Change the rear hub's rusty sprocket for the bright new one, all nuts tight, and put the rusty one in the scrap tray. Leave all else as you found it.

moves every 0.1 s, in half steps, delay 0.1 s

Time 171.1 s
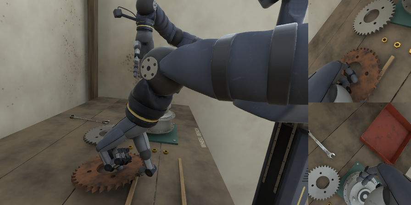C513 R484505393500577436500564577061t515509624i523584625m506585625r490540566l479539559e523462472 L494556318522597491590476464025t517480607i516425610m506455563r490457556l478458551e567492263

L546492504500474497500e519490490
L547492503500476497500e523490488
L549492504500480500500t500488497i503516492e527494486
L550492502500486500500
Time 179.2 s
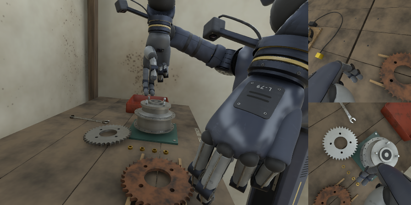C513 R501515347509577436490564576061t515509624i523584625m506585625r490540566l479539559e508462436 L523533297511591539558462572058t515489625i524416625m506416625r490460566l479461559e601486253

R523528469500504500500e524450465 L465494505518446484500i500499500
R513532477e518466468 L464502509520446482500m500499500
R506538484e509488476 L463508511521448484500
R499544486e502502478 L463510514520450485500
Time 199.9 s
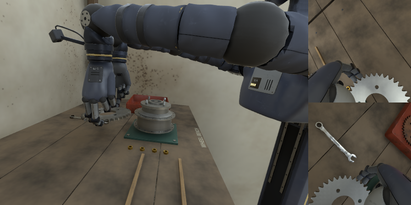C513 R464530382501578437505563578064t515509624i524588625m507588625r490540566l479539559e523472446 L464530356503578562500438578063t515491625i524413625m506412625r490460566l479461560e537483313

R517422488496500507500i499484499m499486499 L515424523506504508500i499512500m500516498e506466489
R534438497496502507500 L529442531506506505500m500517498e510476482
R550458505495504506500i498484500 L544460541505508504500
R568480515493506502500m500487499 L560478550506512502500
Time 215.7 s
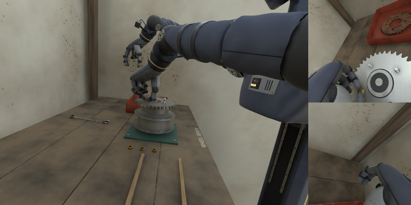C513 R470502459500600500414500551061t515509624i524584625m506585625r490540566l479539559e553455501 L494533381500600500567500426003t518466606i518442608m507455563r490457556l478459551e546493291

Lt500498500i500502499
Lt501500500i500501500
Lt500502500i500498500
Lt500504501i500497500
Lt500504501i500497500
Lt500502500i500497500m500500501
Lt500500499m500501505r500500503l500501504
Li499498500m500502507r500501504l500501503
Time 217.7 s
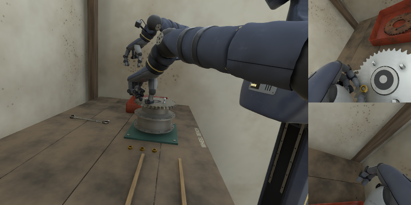C513 R469502459500600500414500551061t515509624i524584625m506585625r490540566l479539559e553454501 L495534378496600504568505426008t517468606i517435609m507456574r490460566l479461559e549496287

L522500526
L481502526t500501500i501506498
L453500510
L453500487
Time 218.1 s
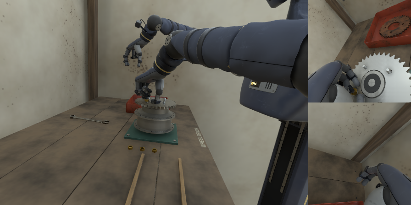C513 R470502459500600500414500551061t515509624i524584625m506585625r490540566l479539559e553454501 L494534383497600504567505426008t517470606i518437608m507456574r490460566l479461559e546495291

L480500473i500499500
L516502471t495494498
L543504492t499497499
L545500511t500499500
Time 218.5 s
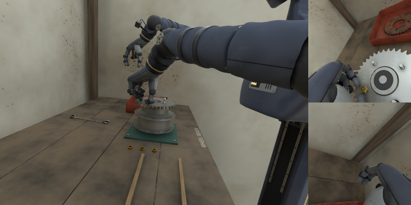C513 R470502459500600500414500551061t515509624i524584625m506585625r490540566l479539559e553454501 L494534378496600504567505426008t517469606i518436608m507456574r490460566l479461559e549496287

L521500525i500503499
L481500526i501506498
L453500510t500501500e484494523
L453500487i500501500
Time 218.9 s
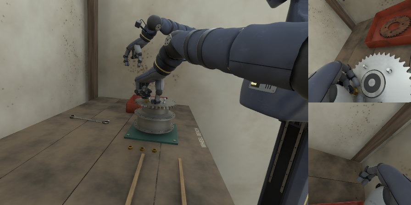C513 R470502459500600500414500551061t515509624i524584625m506585625r490540566l479539559e553454501 L495534383497600504567505426008t517469606i518437607m507456574r490460566l479461559e546496291

L467500478
L473502486t495496499
L490504500t498497499
Lt500499500
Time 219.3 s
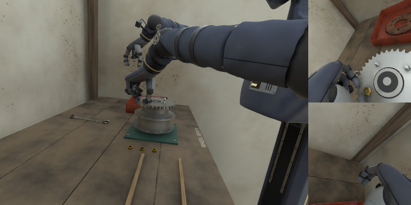C513 R470502459500600500414500551061t515509624i524584625m506585625r490540566l479539559e553455501 L489534380497600504567505426007t517469606i518437608m507456574r490460566l479461559e546496291

hold
hold
Lt500501500
L500502497
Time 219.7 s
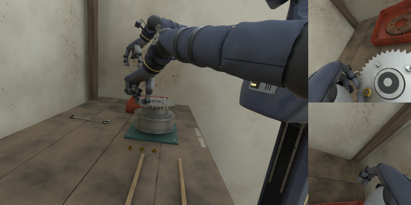C513 R470502459500600500414500551061t515509624i524584625m506585625r490540566l479539559e553455501 L489534380496600504567505426007t517469606i518437608m507456574r490460566l479461559e546496291

hold
hold
hold
hold
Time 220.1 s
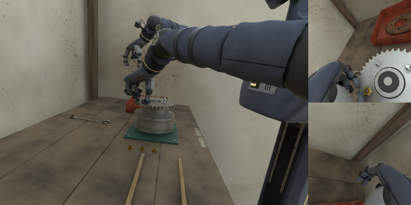C513 R470502459500600500414500551061t515509624i524584625m506585625r490540566l479539559e553455501 L489534380496600504567505426008t517469606i518437608m507456574r490460566l479461559e547496290

L525500492
L550500487
L552500499
L534500518
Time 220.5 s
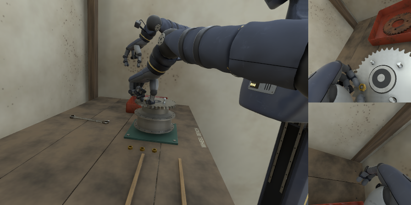C513 R470502459500600500414500551061t515509624i524584625m506585625r490540566l479539559e553455501 L495534378496600504568506427010t517469606i517433609m507456574r490460566l479461559e549496286

L501502527
L464500519i501506498
L453500500i500501499
L467500480
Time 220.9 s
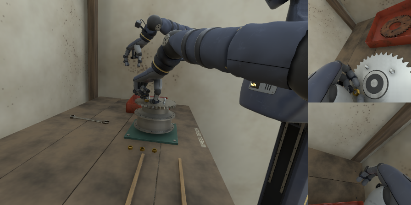C513 R470502459500600500414500551061t515509624i524584625m506585625r490540566l479539559e553455501 L493534382497600504567505426010t519472607i518438607m507456574r490460566l479461559e546496291

L499502473t497497499i500499501e512494482
L535504482t498497499
L547500500t500499500
L536500519
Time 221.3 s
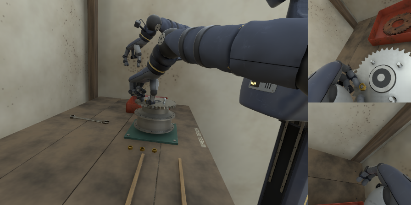C513 R470502459500600500414500551061t515509624i524584625m506585625r490540566l479539559e552454501 L495534378496600504568506427009t517469606i517433609m507456574r490460566l479461559e549495286

L504502529i501506498
L465502520i501506498
L452500499i500502499
L465500479i500500499
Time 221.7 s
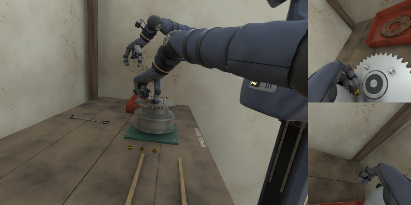C513 R470502459500600500414500551061t515509624i524584625m506585625r490540566l479539559e553454501 L494534383497600504567505426010t519471607i518437608m507456574r490460566l479461559e546496291

L497502472i500499500
L534504481t497497498
L547500500
L536498519e497492503
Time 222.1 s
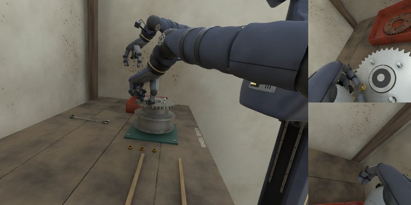C513 R470502459500600500414500551061t515509624i524584625m506585625r490540566l479539559e553454501 L495534378496600504568506427009t517469606i517433609m507456574r490460566l479461559e549496286

L504500529t500501500i501506498
L464500519t501501501i501506499
L452500499i500502500
L461502481i500500501
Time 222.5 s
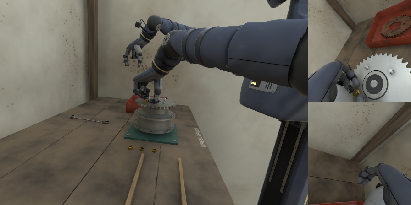C513 R470502459500600500414500551061t515509624i524584625m506585625r490540566l479539559e553454501 L493534382497600504567505426010t519472607i518438608m507456574r490460566l479461559e546495291

L472502480t497496499i500499500
Lt498496498
Lt499499499
hold
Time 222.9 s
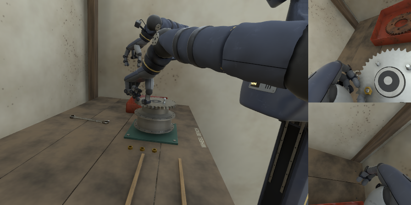C513 R470502459500600500414500551061t515509624i524584625m506585625r490540566l479539559e553454501 L489534380497600504567505426007t517469606i518437608m507456574r490460566l479461559e547496290

hold
L500500500
L514500496
L539500488
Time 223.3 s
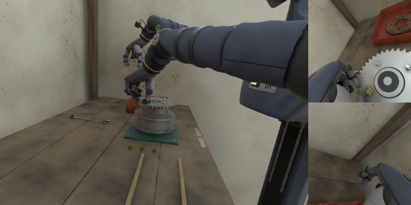C513 R470502459500600500414500551061t515509624i524584625m506585625r490540566l479539559e553454501 L489534380497600504567505426007t517469606i518437608m507456574r490460566l479461559e547496290

L550500492
L545498511
L519500524t500500501
L480502525i501508498
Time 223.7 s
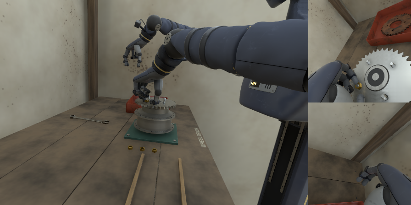C513 R470502459500600500414500551061t515509624i524584625m506585625r490540566l479539559e553454501 L498534381496600504567505426009t517469606i518435608m507456574r490460566l479461559e548496288

L454500512i500503499
L455500489i500501500
L480500473t499498499i500499500
L517504473t497496498
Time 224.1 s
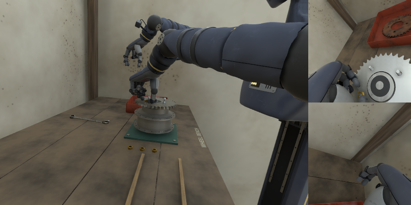C513 R471502459500600500414500551061t515509624i524584625m506585625r490540566l479539559e553454501 L491533380496600504567505426010t519472608i518437608m507456574r490460566l479461559e547496290

L543502492e519492471
L547500513e506490489
L522500526e490502515
L481502526i501508498e480504530
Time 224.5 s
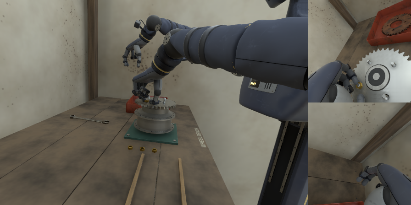C513 R470502459500600500414500551061t515509624i524584625m506585625r490540566l479539559e553454501 L498534381496600504567505426009t517469606i517435608m507456574r490460566l479461559e548496288

L453500510e483500527
L455500489i500501500e494500511
L482500475i500499500e507500488
L519502474
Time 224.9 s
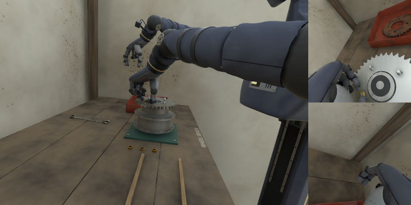C513 R470502459500600500414500551061t515509624i524584625m506585625r490540566l479539559e553454501 L491534380496600504567505426010t519472607i518438608m507456574r490460566l479461559e547496290

L544502490
L545498511
L521500525
L481502526i501508498
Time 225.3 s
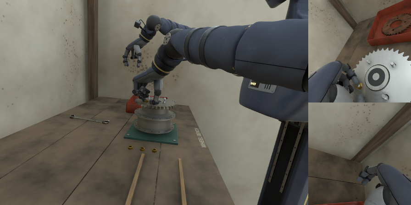C513 R470502459500600500414500551061t515509624i524584625m506585625r490540566l479539559e553454501 L498534380496600504567505426010t518469606i517433609m507456574r490460566l479461559e548496288

L456500510i500503499
L455500489i500501500
L480500473i500499500
L516502474t496496499
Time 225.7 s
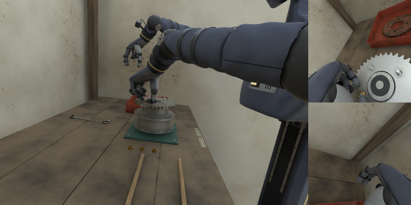C513 R471502459500600500414500551061t515509624i524584625m506585625r490540566l479539559e553454501 L491534380496600504567505426009t519471607i518437608m507456574r490460566l479461559e547496290

L545502493e519492471
L547500513e506490489
L521500525t501501500e490500515
L481502526i501507498e480502530
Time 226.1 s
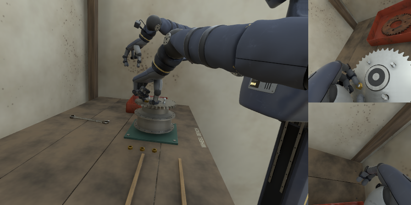C513 R470502459500600500414500551061t515509624i524584625m506585625r490540566l479539559e553454501 L498534380496600504567505426009t517469606i517433609m507456574r490460566l479461559e548495288

L454500509i500502499
L455502489i500501500
L482500475
L517502473t496496498
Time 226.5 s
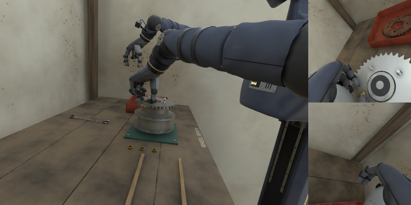C513 R471502459500600500414500551061t515509624i524584625m506585625r490540566l479539559e553454501 L491534379496600504567505426009t519471607i518437608m507456574r490460566l479461559e547496290

L542504490t498498499
L544500513
L522500526t500500501
L484502526i501507498
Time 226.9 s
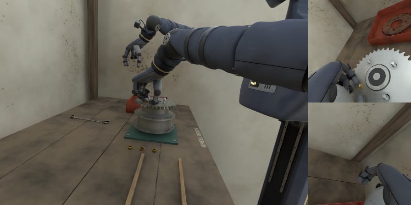C513 R470502459500600500414500551061t515509624i524584625m506585625r490540566l479539559e553454501 L498534380496600504567506426009t517469606i517433609m507456574r490460566l479461559e548496288

L456500510
L455500489i500501500
L480500473t498498499i500499500
L517502473t496496499i500499500
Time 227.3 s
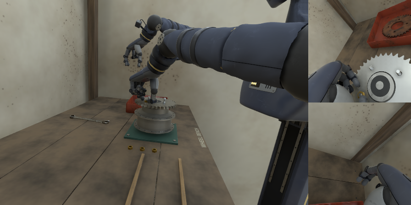C513 R470502459500600500414500551061t515509624i524584625m506585625r490540566l479539559e553454501 L491534379496600504567505426009t518471607i518437608m507456574r490460566l479461559e547496290

L543502492t499498499e519492471
L545500511e507494488
L522500526e492498509
L481502526t500501500i501507497
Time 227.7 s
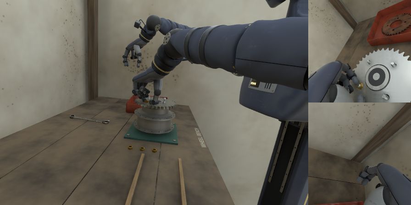C513 R470502459500600500414500551061t515509624i524584625m506585625r490540566l479539559e553454501 L498534380496600504567506426009t517469606i517432609m507456574r490460566l479461559e548495288

L453500510i500503499
L455500489i500501500
L467502478t498497499
Lt496496498
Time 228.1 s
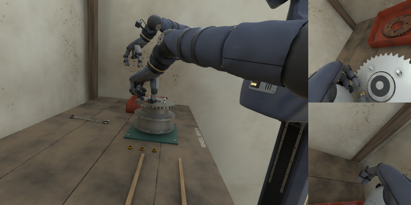C513 R471502459500600500414500551061t515509624i524584625m506585625r490540566l479539559e553454501 L492533381497600504567505426011t523473608i518437608m507456574r490460566l479461559e547496290

Lt496496498
L499500502t499499500
Lt499500500
hold
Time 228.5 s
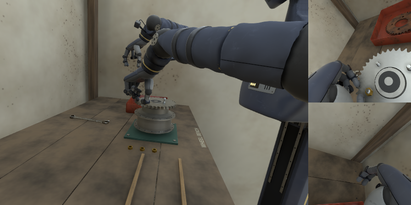C513 R470502459500600500414500551061t515509624i524584625m506585625r490540566l479539559e553454501 L489534380497600504567505426007t517469606i518437608m507456574r490460566l479461559e546496291

L505500497t501501500
L526502490
L547502487
L548500501
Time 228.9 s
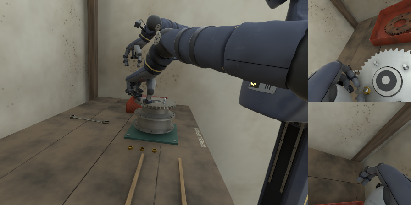C513 R470502459500600500414500551061t515509624i524584625m506585625r490540566l479539559e553454501 L493534379497600504567505426008t518469606i518437608m507456574r490460566l479461559e549496287

L536500519i500501500
L503502528i501506498
L464502519i501506498
L452500499
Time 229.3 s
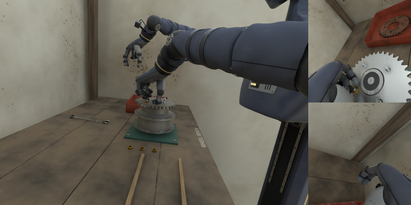C513 R470502459500600500414500551061t515509624i524584625m506585625r490540566l479539559e553454501 L496534382496600504567505426009t518470606i518436608m507456574r490460566l479461559e547496290

L465500479i500500499e500494500
L496502471t496496499i500499500
L530504476t495495499
L545502498t498498500
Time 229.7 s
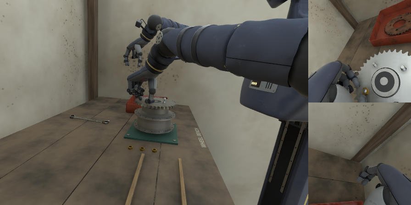C513 R470502459500600500414500551061t515509624i524584625m506585625r490540566l479539559e553454501 L493534379497600504567505426008t519470606i518437607m507456574r490460566l479461559e549496287

L536498519t499500500
L507502532t500501500i501506498
L467502522i501507498
L452500499i500502499
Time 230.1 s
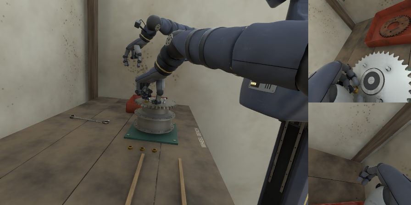C513 R470502459500600500414500551061t515509624i524584625m506585625r490540566l479539559e553454501 L495534383497600504567505426008t517470606i518437608m507456574r490460566l479461559e547496290

L460500480i500500501
L468502479t496496499i500499501
Lt491495498
Lt495496498
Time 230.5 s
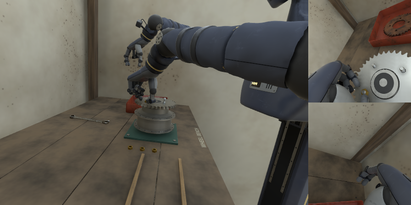C513 R471502459500600500414500551061t515509624i524584625m506585625r490540566l479539559e553454501 L490534380496600504567505426009t519470607i518437608m507456574r490460566l479461559e547496291

Lt498499500
L506498499
L514498496500498500500t501501501
L519498492500494500500
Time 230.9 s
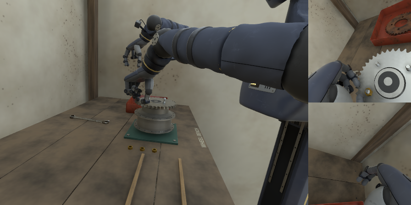C513 R470502459500600500414500551061t515509624i524584625m506585625r490540566l479539559e553454501 L490534379497600504568505427007t516468606i518437608m507456574r490460566l479461559e547496290

L517498496498478499500t501501500
L513498500498460499500e496486505
L510498503498450499500e489482517
L507500504498446496500e485484521
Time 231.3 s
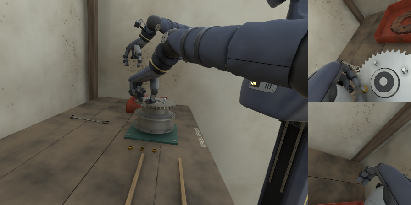C513 R470502459500600500414500551061t515509624i524584625m506585625r490540566l479539559e553453501 L493534379497600502582504442008t517469606i518437608m507456574r490460566l479461559e547494290

L506500505498446496500
L505500504498446496500
L505498504500454497500
L503498503498464499500
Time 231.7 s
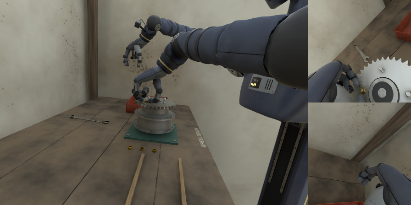C513 R470502459500600500414500551061t515509624i524584625m506585625r490540566l479539559e553454501 L494534380499600501598501479008t517469606i518437608m507456574r490460566l479461559e543492297

L502498501498480499500
hold
hold
hold
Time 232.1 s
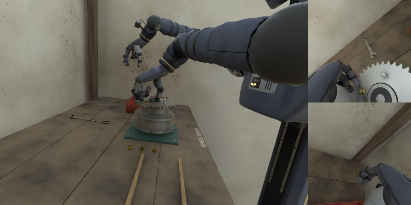C513 R470502459500600500414500551061t515509624i524584625m506585625r490540566l479539559e553454501 L495533380500600500600500492008t517469606i518437608m507456574r490460566l479461559e542492299

Lt500495500i500505500
hold
Li501506500
Lt500501500i501506500
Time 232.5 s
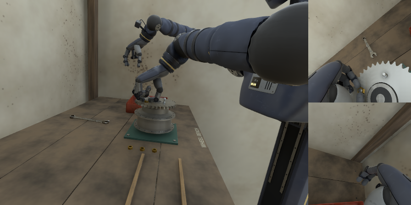C513 R470502459500600500414500551061t515509624i524584625m506585625r490540566l479539559e553454501 L495533380500600500600500492002t517465607i518442609m507456574r490460566l479461559e541492299

Lt501500499i501503498
Lt501498498i501504497m500500499r500500499l500500499
L502502501500518500500t501496498i501505497m500500498r500499498
L502502501498552499500l500499498
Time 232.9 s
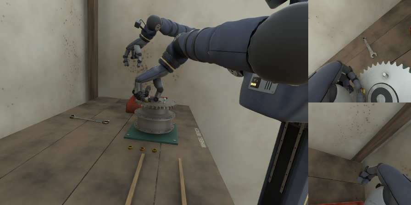C513 R470502459500600500414500551061t515509624i524584625m506585625r490540566l479539559e553454501 L494533380500600500599500486002t518466606i519443608m507456573r490460565l479461558e542492298

L502502501498578499500t500495498m500500498r500499498
L502502501500584500500i501506497m500500498r500500498l500499498e521506465
L502502501502584501500t500494498i501507497m500500498r500500498
L503502503502586501500
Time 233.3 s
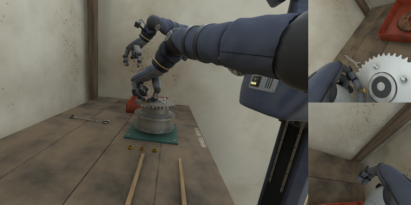C513 R470502459500600500414500551061t515509624i524584625m506585625r490540566l479539559e552453501 L494533380500600499574500433002t518466606i519442609m507456570r490459562l478460556e546493291

L503502503500566500500t500493497i501509496m500500498r500500498l501500499
L503504503501532498500t500493496i502510494
hold
L503504500500502500500t500491495i502511494m500500499r500499499l500500499
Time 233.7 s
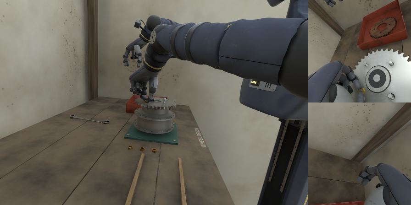C513 R470502459500600500414500551061t515509624i524584625m506585625r490540566l479539559e552453501 L494533381500600500551500414002t518466606i518442609m507456568r490459561l479460555e546495291

hold
Lt500489494i502512493m500500498r500499499l500500499
L500500500
Lt501488494i503513493r499500499l500499499
hold
Lt500487493i502514492m500500499r500500498l500499499
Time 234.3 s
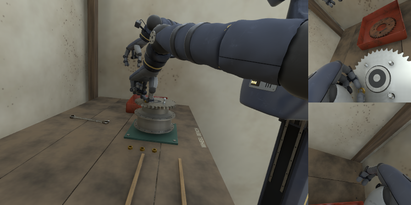C513 R470502459500600500414500551061t515509624i524584625m506585625r490540566l479539559e552453501 L494533381500600500550500414002t518466607i523442609m507456566r490458559l478459554e546495292

Lt500486492i498514491
hold
Lt503485491i498514490m500499499r500499499l500500499
Lt504486492
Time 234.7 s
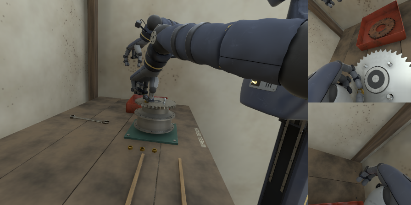C513 R470502459500600500414500551061t515509624i524584625m506585625r490540566l479539559e552453501 L494533381500600500550500413002t518466606i520443609m507455565r490458557l478459552e546495292

Lt501493497i500507496
L498502496t498500500i502500500m500501501r500501501l500500501
Lt498502500i502498500
L500504497t498504501i501497500
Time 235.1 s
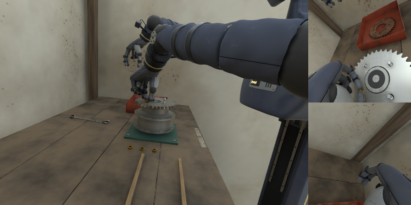C513 R470502459500600500414500551061t515509624i524584625m506585625r490540566l479539559e552453501 L494533381500600500550500414003t517467606i521442609m507456565r490458558l478459553e546495292

Lt499505500i501496500
Lt500506500i500491500m500500503r500500502l501501502
Lt501503500i498493500m500500505r500502503l501501503
Li497496499m499500506r500502504l500500503
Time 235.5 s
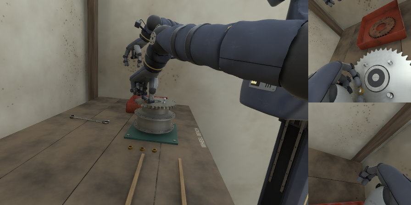C513 R470502459500600500414500551061t515509624i524584625m506585625r490540566l479539559e552453501 L494534380500600500550500414012t516472607i521434609m507456568r490459560l478460555e546495291

Li498500499m499500505r500502503l500500503
Li498501500r500500502
Lm500500502r500500502
Li499500500r500500502l500500501
